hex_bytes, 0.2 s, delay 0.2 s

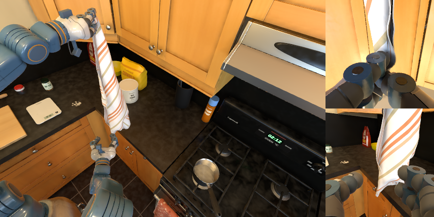R -234 709 411, -16 8 98, 99 0 16, 47, tips 0 -35 116, 15 34 117, -15 34 117. L -218 205 563, 46 0 89, -89 0 46, 0, tips 0 -1 112, 23 4 113, -22 -1 116. Camera 1870, 6 74 67, 100 -8 0

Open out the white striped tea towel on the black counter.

88B79692C84C787800A968007EB80A80080D80980080D80A800800800800800800FFF800800800800800800800800800
